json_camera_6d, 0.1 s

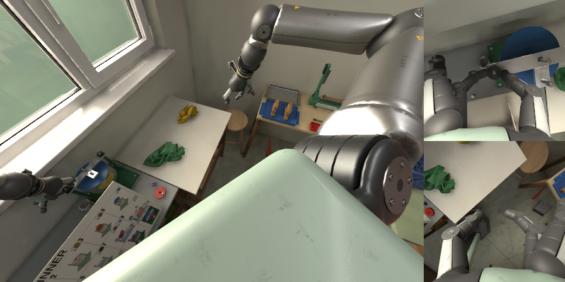R 98 -195 655, -14 35 93, 85 -44 29, 37, tips 0 -28 145, 23 102 129, 0 26 146, -23 102 129. L -627 207 602, -27 35 89, 64 -63 44, 20, tips 0 19 144, 23 -89 140, 0 -18 146, -23 -89 139. Base. Camera 832, 0 -55 -84
{"right": {"position": [0.098, -0.195, 0.655], "rotation": [-0.515, -0.824, 0.236, 0.847, -0.445, 0.292], "gripper": 0.037, "thumb": [0.000, -0.028, 0.145], "index": [0.023, 0.102, 0.129], "middle": [0.000, 0.026, 0.146], "ring": [-0.023, 0.102, 0.129]}, "left": {"position": [-0.627, 0.207, 0.602], "rotation": [-0.720, -0.692, 0.054, 0.638, -0.629, 0.443], "gripper": 0.020, "thumb": [0.000, 0.019, 0.144], "index": [0.023, -0.089, 0.140], "middle": [0.000, -0.018, 0.146], "ring": [-0.023, -0.089, 0.139]}, "base": [0.000, 0.000, 0.000]}

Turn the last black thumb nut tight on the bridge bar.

{"right": {"position": [0.097, -0.195, 0.654], "rotation": [-0.514, -0.825, 0.235, 0.847, -0.445, 0.292], "gripper": 0.037, "thumb": [0.000, -0.028, 0.145], "index": [0.023, 0.102, 0.129], "middle": [0.000, 0.027, 0.146], "ring": [-0.023, 0.102, 0.130]}, "left": {"position": [-0.630, 0.207, 0.601], "rotation": [-0.563, -0.824, 0.059, 0.777, -0.504, 0.376], "gripper": 0.005, "thumb": [0.000, 0.003, 0.137], "index": [0.023, -0.086, 0.142], "middle": [0.000, 0.008, 0.134], "ring": [-0.023, -0.083, 0.143]}, "base": [0.000, 0.000, -0.001]}
